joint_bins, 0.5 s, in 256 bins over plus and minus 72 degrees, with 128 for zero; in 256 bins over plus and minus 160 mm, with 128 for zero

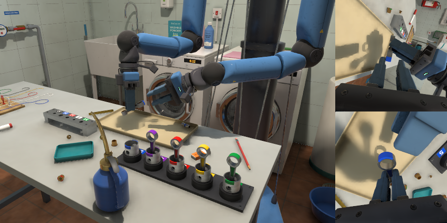R joints 6 -2 105 9 -94 25, 456 -224 85, 16 13 -98, 49 85 20, 11. L joints -41 -8 95 40 -31 -134, 402 -161 117, 42 -80 -44, 24 -37 90, 26. Torso joints 791. Base. Camera 1036 437 441, -70 -59 -40, -64 77 0

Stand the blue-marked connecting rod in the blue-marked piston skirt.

128 129 128 131 126 127 0 127 130 123 129 131 127 70 128 128 128 128
